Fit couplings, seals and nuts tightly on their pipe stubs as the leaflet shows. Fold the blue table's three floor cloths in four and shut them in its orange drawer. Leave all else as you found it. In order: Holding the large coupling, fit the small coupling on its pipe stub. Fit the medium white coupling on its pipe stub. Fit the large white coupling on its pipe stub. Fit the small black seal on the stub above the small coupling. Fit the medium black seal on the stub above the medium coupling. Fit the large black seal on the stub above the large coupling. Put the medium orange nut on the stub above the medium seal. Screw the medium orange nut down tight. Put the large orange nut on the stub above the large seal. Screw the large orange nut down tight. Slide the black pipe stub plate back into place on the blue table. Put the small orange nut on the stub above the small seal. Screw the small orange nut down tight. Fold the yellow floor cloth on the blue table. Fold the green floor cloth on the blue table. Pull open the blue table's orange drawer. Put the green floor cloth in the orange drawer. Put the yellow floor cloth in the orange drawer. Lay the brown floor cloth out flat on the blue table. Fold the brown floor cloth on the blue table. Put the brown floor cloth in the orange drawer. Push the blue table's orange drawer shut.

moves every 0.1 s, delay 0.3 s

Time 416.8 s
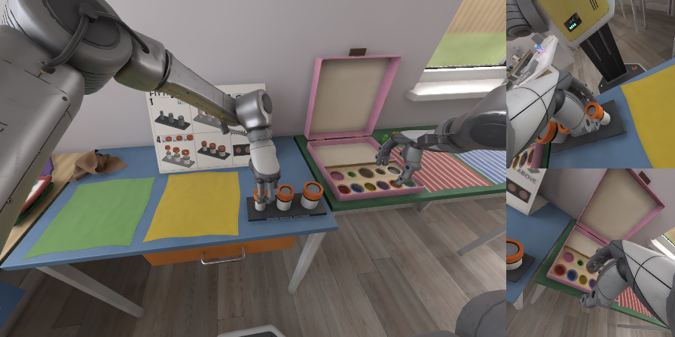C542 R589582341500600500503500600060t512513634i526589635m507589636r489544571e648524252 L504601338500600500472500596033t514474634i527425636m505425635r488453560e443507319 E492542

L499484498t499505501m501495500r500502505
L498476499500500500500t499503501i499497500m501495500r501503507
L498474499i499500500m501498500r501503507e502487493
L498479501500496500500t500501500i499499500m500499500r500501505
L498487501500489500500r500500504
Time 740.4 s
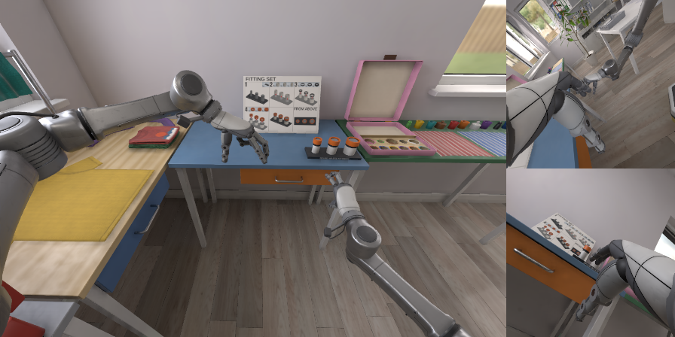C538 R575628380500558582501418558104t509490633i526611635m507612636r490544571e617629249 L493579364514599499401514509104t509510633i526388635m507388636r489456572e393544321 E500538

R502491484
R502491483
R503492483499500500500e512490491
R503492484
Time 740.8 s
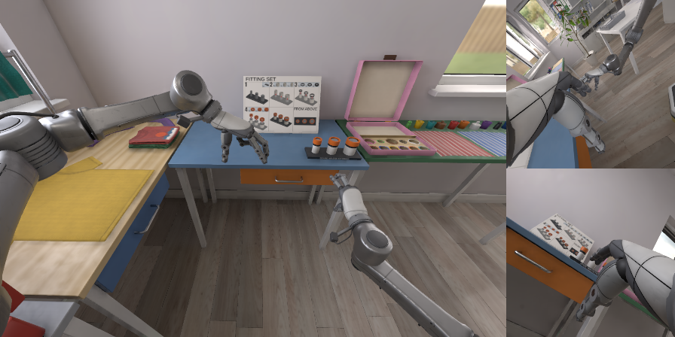C538 R576626373500559580501420559104t509490633i526613635m507613636r490544571e621626244 L493579364514599499401514509104t509510633i526388635m507388636r489456572e393544321 E500538

R502492485499500500500
R501495490
hold
hold
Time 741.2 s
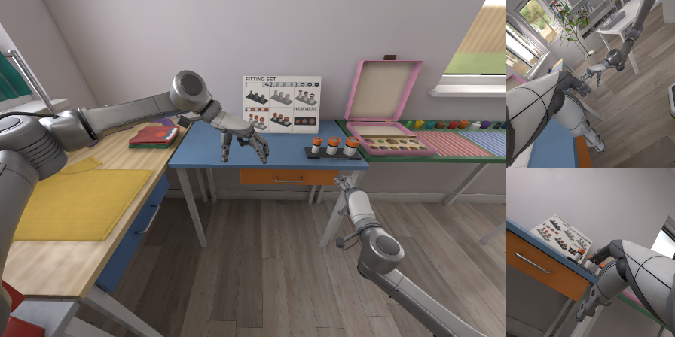C538 R578622367501561580501420561104t509490633i526612635m507613636r490544571e626623240 L493579364514599499401514509104t509510633i526388635m507388636r489456572e393544321 E500538

hold
hold
hold
hold
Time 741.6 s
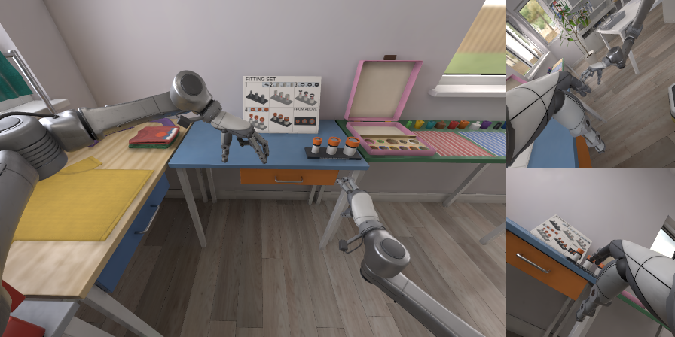C538 R578621364501561579501421561104t509490633i526612635m507613636r490544571e627622238 L493579364514599499401514509104t509510633i526388635m507388636r489456572e393544321 E500538

hold
hold
hold
hold
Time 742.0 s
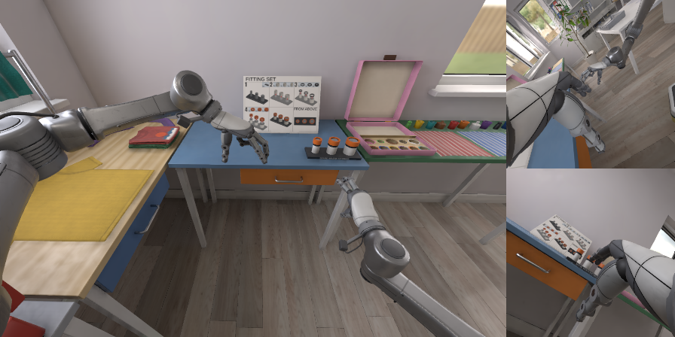C538 R578621364501561579501421561104t509490633i526612635m507613636r490544571e627622238 L493579364514599499401514509104t509510633i526388635m507388636r489456572e393544321 E500538

hold
hold
hold
hold
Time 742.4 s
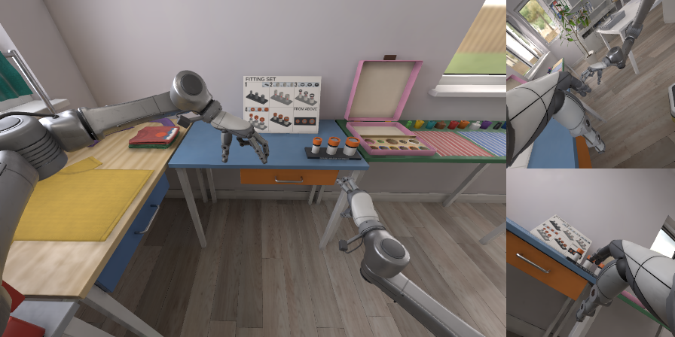C538 R578621364501561579501421561104t509490633i526612635m507613636r490544571e627622238 L493579364514599499401514509104t509510633i526388635m507388636r489456572e393544321 E500538

done
